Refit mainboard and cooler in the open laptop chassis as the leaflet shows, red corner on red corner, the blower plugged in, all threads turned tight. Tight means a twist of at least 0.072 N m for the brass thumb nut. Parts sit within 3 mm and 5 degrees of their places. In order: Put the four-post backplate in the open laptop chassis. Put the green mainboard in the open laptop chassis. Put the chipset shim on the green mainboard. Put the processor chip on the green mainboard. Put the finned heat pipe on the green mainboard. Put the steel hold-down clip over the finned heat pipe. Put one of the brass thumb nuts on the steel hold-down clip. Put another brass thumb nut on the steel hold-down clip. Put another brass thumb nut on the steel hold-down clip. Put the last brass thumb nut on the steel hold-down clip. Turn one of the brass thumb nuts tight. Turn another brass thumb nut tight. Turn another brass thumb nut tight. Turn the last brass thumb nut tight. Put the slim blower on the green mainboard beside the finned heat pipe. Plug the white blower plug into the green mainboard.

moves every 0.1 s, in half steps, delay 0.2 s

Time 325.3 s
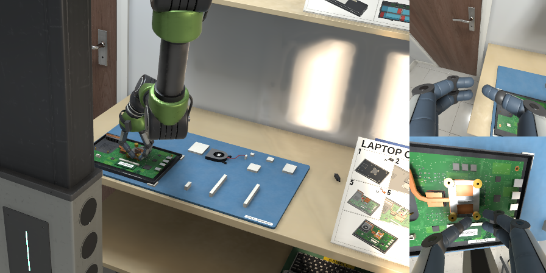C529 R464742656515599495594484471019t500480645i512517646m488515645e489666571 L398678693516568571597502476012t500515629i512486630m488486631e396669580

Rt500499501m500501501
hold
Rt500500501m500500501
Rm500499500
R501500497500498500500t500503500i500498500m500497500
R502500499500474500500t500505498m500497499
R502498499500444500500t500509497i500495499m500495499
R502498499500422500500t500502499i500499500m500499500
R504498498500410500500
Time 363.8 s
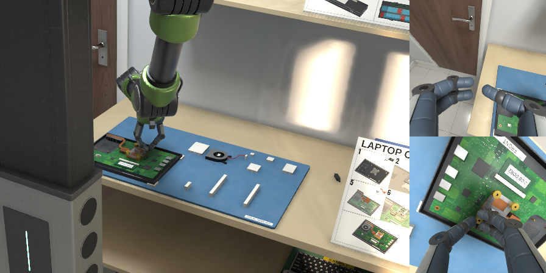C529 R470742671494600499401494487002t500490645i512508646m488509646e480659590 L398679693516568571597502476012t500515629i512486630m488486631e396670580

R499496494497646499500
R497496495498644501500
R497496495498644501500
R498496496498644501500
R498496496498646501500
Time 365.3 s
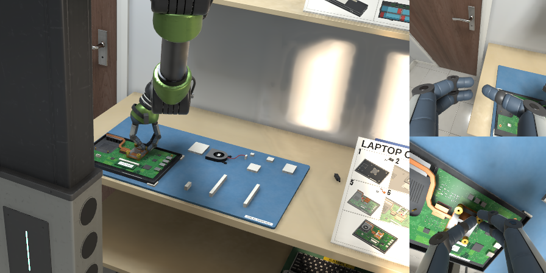C529 R469742671506600500599494511002t500490645i512508646m488509646e490660590 L398679693516568571597502476012t500515629i512486630m488486631e396670580

R502498499503638501500
R504498498503632501500
R502498499503610501500
R502498499503570501500
Rt500506498i500498499m500496498
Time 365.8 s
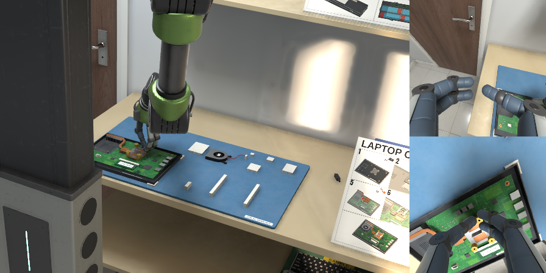C529 R469742671503600495561494421001t500490645i512508646m488509646e490666577 L398679693516568571597502476012t500515629i512486630m488486631e396670580

R501498497502510499500t500504498
hold
hold
Rt500504499
Rt500502500i500499500m500498500
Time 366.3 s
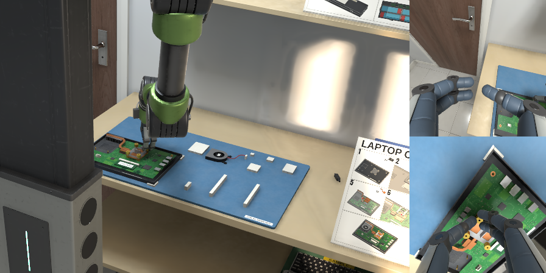C529 R469742671501600495534495406002t500490645i512508647m488509646e489667574 L398679693516568571597502476012t500515629i512486630m488486631e396670580

Rt500499500i500501500m500501500
Rt500498500i500502500m500502500
R500498496t500497500i500503500m500503500
Ri500503500m500503500
hold
Ri500502500
R501498497500498500500i500502500
R501498497500468500500
R501496497500430500500
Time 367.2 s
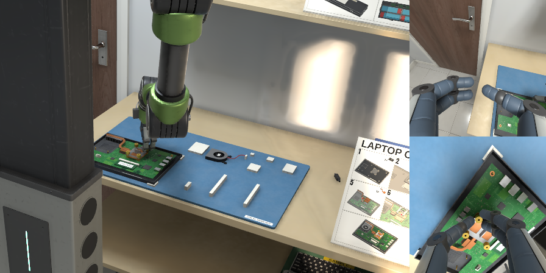C529 R469741671502600495534495406009t500486646i512512647m488513647e489667574 L398679693516568571597502476012t500515629i512486630m488486631e396670580

R501496497500394500500
R499494498500372500500
R498494496501360502500
R498494496499356503500
R498496496499354503500
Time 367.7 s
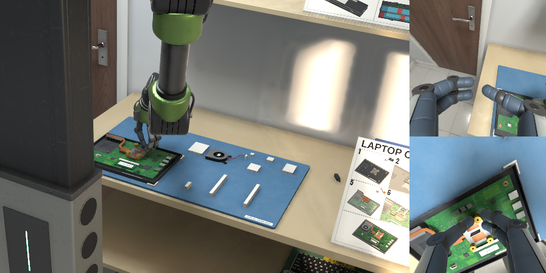C529 R469741671505600496575494434011t500485646i512514647m488513647e490665578 L398679693516568571597502476012t500515629i512486630m488486631e396670580

R499498498499354503500
R501498497499354503500
R500496496499354503500
R502496495498354501500
R502496495498354501500
